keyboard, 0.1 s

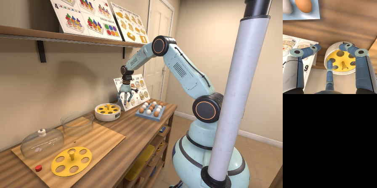R -99 413 947, -4 100 3, -78 -1 -63, 57, tips 0 -36 146, 32 18 147, -32 18 147. Base. Camera 540, 3 34 94, 100 -8 0

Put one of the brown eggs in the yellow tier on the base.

> d24 f3 w4
